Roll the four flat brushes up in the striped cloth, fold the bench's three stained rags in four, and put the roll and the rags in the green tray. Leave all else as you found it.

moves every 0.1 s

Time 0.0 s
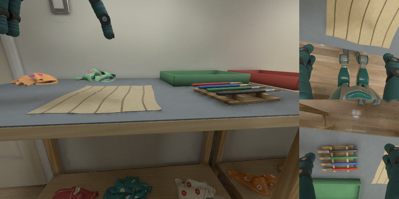C517 R552474306500600500403500477126t500425646i512574647m488574647e620436283 L463486307499600499597501523126t500575645i512426647m488426647e395441279 E486517

hold
R500498500 L500498500
R500493500e500496501 L500493500e501501502
R500487499e500491501 L500487500e501498502
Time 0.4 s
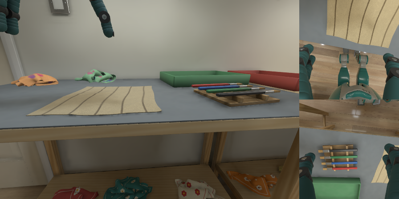C517 R552473305500600500403500477126t500425646i512574647m488574647e620437283 L463486307499600499597501523126t500575645i512426647m488426647e395442279 E486517

R500482499501500500500e500487501 L500482500501500500500e502492501
R500477500e499484502 L500477499e503488500
R500474500e498481502 L500473499e503484500
R500476500e499480500 L500476500e503482499
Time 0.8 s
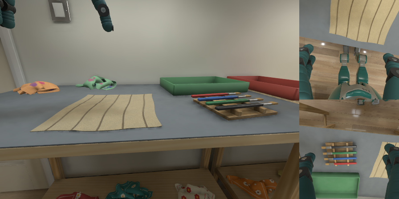C517 R552471304500600501403500477126t500425646i512574647m488574647e620439283 L463483306499600501597500523126t500575645i512426647m488426647e397446278 E486517

R500479500e500481499 L500479500e502482498
R500479500e500481499 L500479500e502482497
R500480499501500500500e500480498 L500480500501500500500e502481497
R500480499e501479497 L500479500e502480496
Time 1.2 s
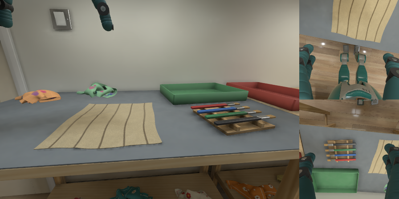C517 R553472303500600502403500477126t500425646i512574647m488574647e620440281 L464484305499600501597500523126t500575645i512426647m488426647e398447276 E486517

R500479499e500478497 L500478499e503478495
R500478500e500478497 L500478499e503477494
R500478500e500478496 L500479499e503478493
R500478500e500479496 L500479500501500501500e504478493
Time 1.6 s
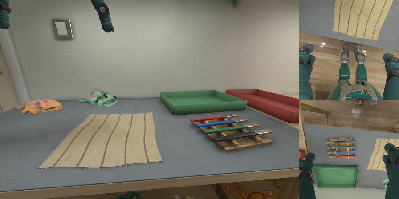C517 R553472301500600502403500477126t500425646i512574647m488574647e620441278 L464485303499600501597500524126t500575645i512426647m488426647e399448272 E486517

R500481499501500500500e500480496 L500482500e504479492
R500480499e500479495 L500480500e504478490
R500479500e499479495 L500479500e505477488
R500481500e498481495 L500481499e506477487
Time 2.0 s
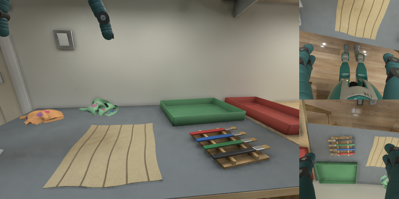C517 R554476300500600503403500477126t500425646i512574647m488574647e620444275 L464488302498600502597501524126t500575645i512426647m488426647e402451266 E486517

R500484501499500500500e497484496 L500485500499500499500e507480486
R500490502e497488496 L499492501e508484485
R499497503499500500500e496496499 L499498502499500500500e507492490
R499503502498500499500e498504503 L500504502498500500500
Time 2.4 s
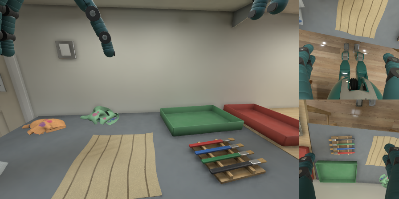C517 R554483300500600500403500477126t500425646i512574647m488574647e619449273 L464495302499600500597501523126t500575645i512426647m488426647e405454260 E486517

Re498505505
R500498501501500500500 L500498501
hold
hold
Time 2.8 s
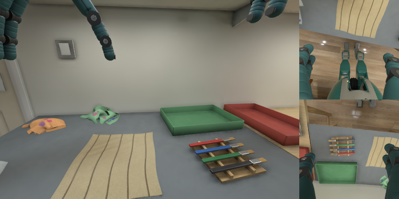C517 R553483300500600500403500477126t500425646i512574647m488574647e619450274 L464496302499600499597501523126t500575645i512426647m488426647e405454261 E486517

E506502
E527510
E558522
E589533
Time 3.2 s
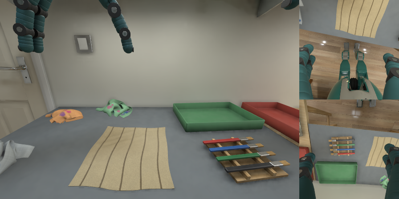C521 R564482292500600500400500491126t500425646i512574647m488574647e624448256 L475494307499600499600501509126t500575645i512426647m488426647e411453274 E495521

E605539
E601537
E577529
hold
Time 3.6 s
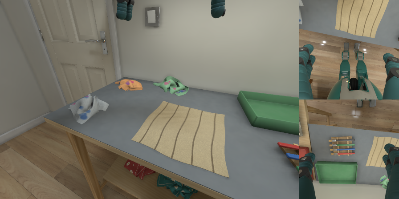C529 R584478262500600500405500531126t500425646i512574647m488574647e625445206 L509491310499600500595501469126t500575645i512426647m488426647e436450306 E518529

hold
hold
hold
hold
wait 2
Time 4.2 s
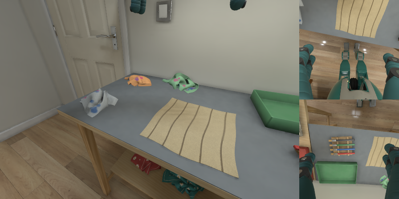C530 R585478259500600500406500535126t500425646i512574647m488574647e624445201 L512490310499600500594501465126t500575645i512426647m488426647e440449308 E520530

E493500
E471500
E439500
E406500
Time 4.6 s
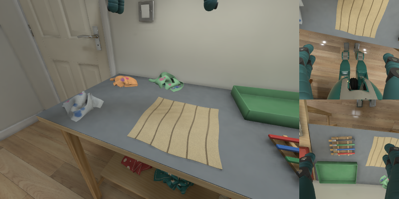C530 R579478271500600500402500520126t500425646i512574647m488574647e627445220 L499490311499600500598501480126t500575645i512426647m488426647e428449298 E511530

E383500
E377500
E387500
E415500
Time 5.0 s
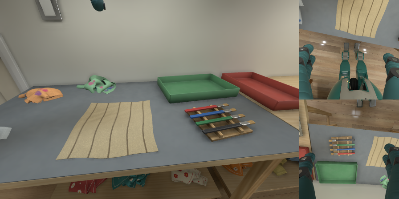C530 R548478305500600500405500470126t500425646i512574647m488574647e615445284 L459490300499600499595501531126t500575645i512426647m488426647e403449255 E482530

E450500
hold
hold
hold
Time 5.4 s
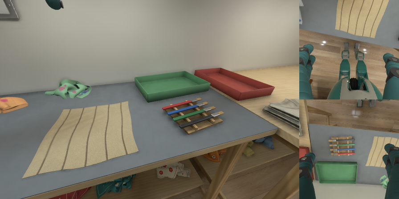C530 R538478310500600500409500459126t500425646i512574647m488574647e607445297 L450490295499600499591501542126t500575645i512426647m488426647e400449243 E475530

hold
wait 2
B502500498
B512499490
B527497478
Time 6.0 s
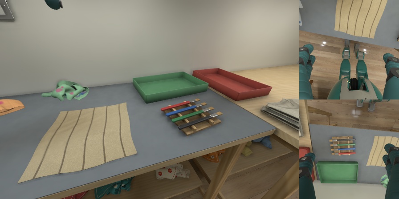C530 R538477310500600501409500459126t500425646i512574647m488574647e607445298 L450490295499600500591501542126t500575645i512426647m488426647e400450242 E475530

B541495466
B550494459
B551494459
B544495464
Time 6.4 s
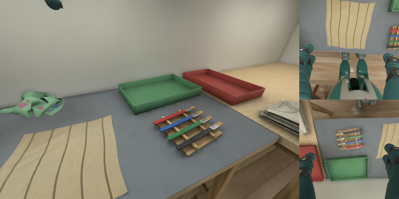C530 R538478310500600500409500459126t500425646i512574647m488574647e607445295 L450491295499600499591501542126t500575645i512426647m488426647e401449238 E475530

L501498497 B531497474
B514498487
hold
hold
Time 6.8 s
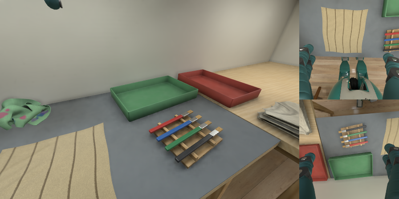C530 R538478310500600500409500459126t500425646i512574647m488574647e607445297 L450490295499600499591501542126t500575645i512426647m488426647e400449243 E475530

hold
hold
hold
hold
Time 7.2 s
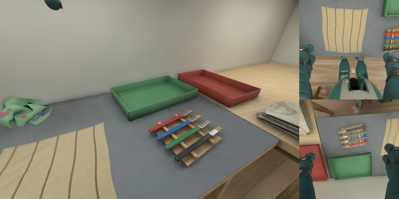C530 R538478310500600500409500459126t500425646i512574647m488574647e607445297 L450490295499600499591501542126t500575645i512426647m488426647e400449242 E475530

hold
hold
hold
R499510501500494500500t500502500i500498500m500498500 L493506499500494500500t500497500i500503500m500503500e495496494
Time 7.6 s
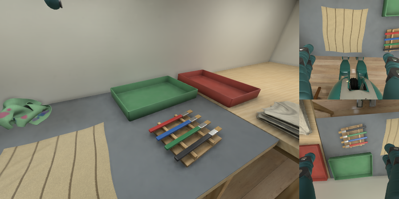C530 R538478310500600500409500458126t500425646i512574647m488574647e607445297 L450491295499600499590501543126t500575645i512426647m488426647e400449243 E475530

R498519500500487500500t500511500i500489500m500489500 L487511496500488500500t500489500i500511500m500511500e490494488
R498522499500485500500t500512500i500488500m500488500 L485512494500486500500t500488500i500512500m500512500e488498487
R498522500500485500500t500511500i500489500m500489500 L485513495500487500500t500489500i500511500m500511500e489503489
R498523501500484500500t500508499i500490499m500490499 L484514496500487500500t500492500i500511500m500511500
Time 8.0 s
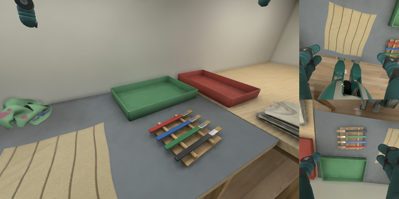C530 R537488311500600500421500438106t500438646i512561647m488561647e608448298 L443496293499600499580501560106t500562646i512439647m488439647e396449238 E475530

R497522501500484500500t500506500i500489500m500489500 L485513496500486500500t500494500i500511500m500511500
R497522500500485500500t500505500i500489500m500489500 L485512495500486500500t500495500i500511500m500511500
R498522500500485500500t500506500i500488500m500488500 L484513495500486500500t500494500i500511500m500511500
R498522500500485500500t500507500i500489500m500489500 L484513495500487500500t500493500i500511500m500511500
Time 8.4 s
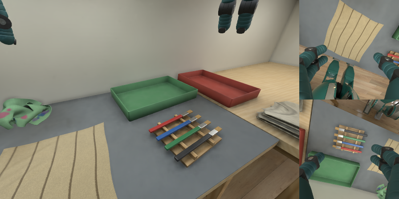C530 R536498311500600500438500421086t500445646i512548647m488548647e609452298 L436502291500600499565501576086t500555646i512452647m488452647e391451233 E475530

R498522500500485500500t500508500i500489500m500489500 L484513495500487500500t500492500i500511500m500511500
R497522501500485500500t500508500i500490500m500490500 L485512495500486500500t500492500i500511500m500511500
R497522501500485500500t500509500i500495500m500495500 L485513495500486500500t500491500i500512500m500512500
R498522500500485500500t500509500i500496500m500496500 L485513496500487500500t500491500i500512500m500512500
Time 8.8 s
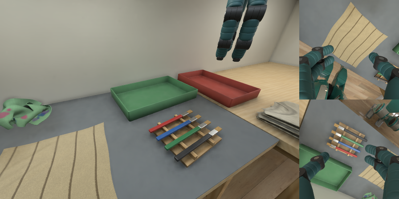C530 R535508311501600500458500409066t500454646i512538647m488538647e608457300 L430508289500600499548501588063t500546646i512465647m488465647e387454228 E475530

R498522500500485500500t500509500 L484513496500487500500t500491500i500505500m500505500
R498523500500485500500t500501500i500496500m500496500 L485513495500486500500t500491500i500505500m500505500
R498523500500485500500t500511498i500489498m500489498 L485513495500486500500t500489500
R498522500500485501500t500502500i500498500m500498500 L485513495500487500500t500497499i500504499m500504499
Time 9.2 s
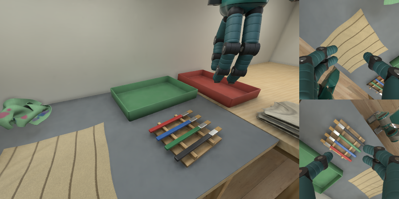C530 R534518311500600500480500402052t500463645i512532646m488532646e608462300 L423513287500600499529501596046t500534646i512471647m488471647e384456224 E475530

R498522501500485501500t500513498i500493499m500493499 L484512495500486500500t500487497i500512497m500512497
R497522501501485500500t500499501i500506501m500506501 L485513495500486500500t500498500i500501500m500501500
R497522500501485500500t500498500 L485513495500487500500t500488498i500507499m500507499
R498522500500485500500 L485513496501487500500t500501501i500495501m500495501
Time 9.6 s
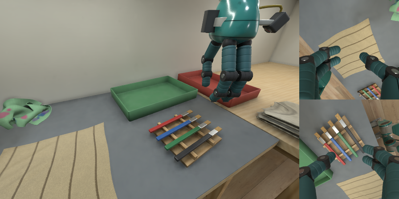C530 R533528311500600500503500400053t500465645i512535647m488535647e608467301 L416519284500600499509501600032t500526645i512477646m488477646e381458219 E475530

R498522501500485500500e498507502 L484513496501486500500
R498522501500486500500i500501500m500501500 L484513495500486500500
R498522500500486500500 L484513495500486500500
R498522500500485500500 L485512495500487500500
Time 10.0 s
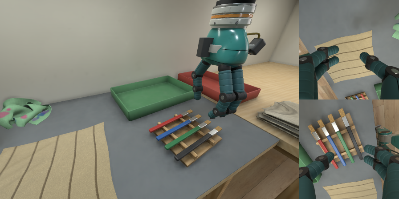C530 R532537311500600500525500403056t500463645i512536647m488536647e606471302 L409524282500600500487500599039t500529645i512473646m488473646e379460215 E475530

R498522500500485500500 L485513495500487500500
R497522500500485500500 L485513495500486500500
R497522501501485500500 L485513495500486500500
R498522501501485500500 L484513496500487500500
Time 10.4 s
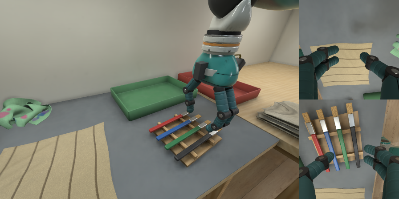C530 R531547312501600500547500412056t500463645i512536647m488536647e605476303 L403530280501600500467500594039t500529645i512473646m488473646e378462211 E475530

R498521500500486501500 L485511496500487500500
R499512500500491501500 L491507497500492500500
R500504500500497500500
hold
hold
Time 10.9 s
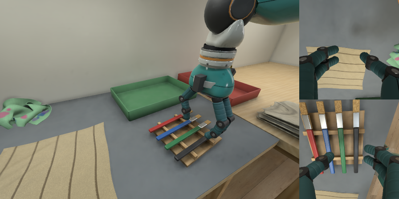C530 R531552312500600500556500417056t500463645i512536647m488536647e604479303 L400533279500600500458500591039t500529645i512473646m488473646e377463209 E475530

R500509500499500499500
R501518501498500499500
R502522501498500499500
R502520501498500498500
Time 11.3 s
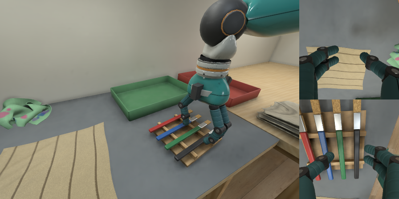C530 R532558312502600498556497417056t500463645i512536647m488536647e603483303 L400533279500600500458500591039t500529645i512473646m488473646e377463209 E475530

R501515500
R500509500
R500507500
R500506500
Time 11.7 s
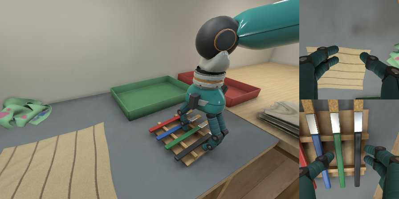C530 R532563312503600497556496417056t500463645i512536647m488536647e602485303 L400533279500600500458500591039t500529645i512473646m488473646e377463209 E475530

R500504500
hold
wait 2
Rt500505500i500495500m500495500
hold
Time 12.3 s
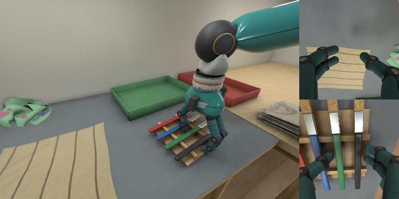C530 R532564312503600497556496417055t500463645i512536647m488536647e602486303 L400533279500600500458500591039t500529645i512473646m488473646e377463209 E475530

Ri500495500m500495500
Rt500505500i500495500m500495500
Rt500505500i500494500m500494500
Rt500505500
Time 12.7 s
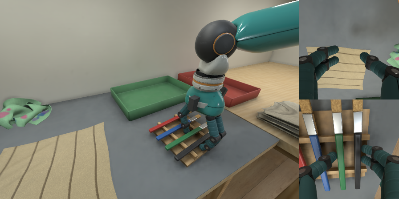C530 R532564312503600497556496417043t500469645i512529647m488529647e602486303 L400533279500600500458500591039t500529645i512473646m488473646e377463209 E475530

Rt500505500i500494500m500494500
Rt500505500i500494500m500494500
Rt500505500i500494500m500494500
Rt500505500i500494500m500494500
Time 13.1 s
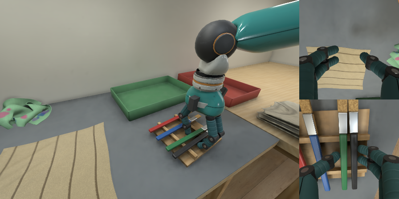C530 R532564312503600497556496417031t500475645i512523647m488523647e602486303 L400533279500600500458500591039t500529645i512473646m488473646e377463209 E475530

Rt500505500i500494500m500494500
Rt500505500i500494500m500494500
Rt500499500i500499500m500497500
Rt500503499i500497499m500497499
Rt500507498i500495498m500495498
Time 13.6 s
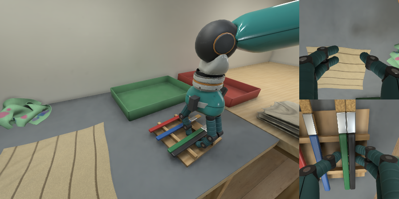C530 R532564312503600497556496417024t500477646i512519647m488518647e602486303 L400533279500600500458500591039t500529645i512473646m488473646e377463209 E475530

Rt500510496i500493497m500494497
Rt500510497
Rt500510497i500493498m500493498
hold
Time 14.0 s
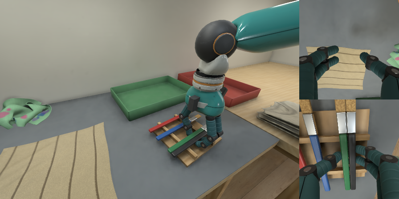C530 R532564312503600497556496417022t500479645i512518647m488518647e602486303 L400533279500600500458500591039t500529645i512473646m488473646e377463209 E475530

hold
Ri500492498
Rt500509497
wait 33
R499495500
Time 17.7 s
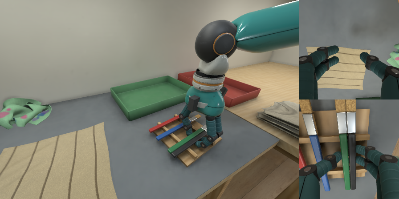C530 R532564312503600497556496417022t500479645i512518647m488518647e602486303 L400533279500600500458500591039t500529645i512473646m488473646e377463209 E475530

R499490500
R499488500
R496489500
R486487499500501500500
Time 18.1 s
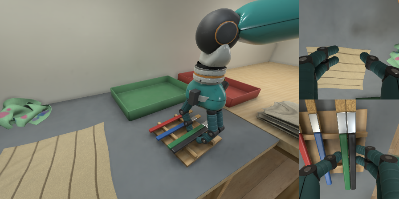C530 R531560312503600497556496417022t500479645i512518647m488518647e601484303 L400533279500600500458500591039t500529645i512473646m488473646e377463209 E475530

R476486497
R471486496500502500500
R470487496
R467492495500502500500
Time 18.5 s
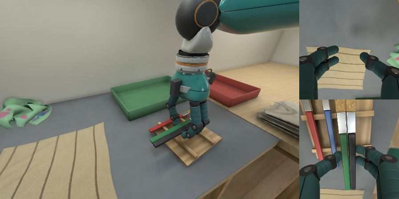C530 R519554310503600497554496416022t500479645i512518647m488518647e592485308 L400533279500600500458500591039t500529645i512473646m488473646e377463209 E475530

R463497493500502500500
R462500492500502500500
R461500492500502500500
R461500492500502500500
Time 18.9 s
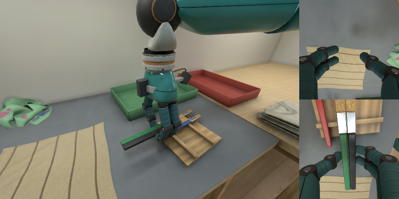C530 R503553307503600496552495414022t500479645i512518647m488518647e576489311 L400533279500600500458500591039t500529645i512473646m488473646e377463209 E475530

R462500492500502501500
R462500492500502501500
R462500492500502500500
R461499492500502500500
